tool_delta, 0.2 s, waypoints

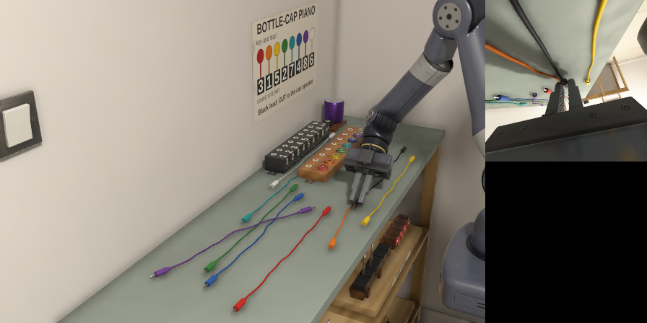R 261 624 1208, -37 66 -66, 88 1 -48, 11. Base. Camera 1467, -1 40 92, 100 2 0

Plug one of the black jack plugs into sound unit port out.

R499475441498517477489 B500500500
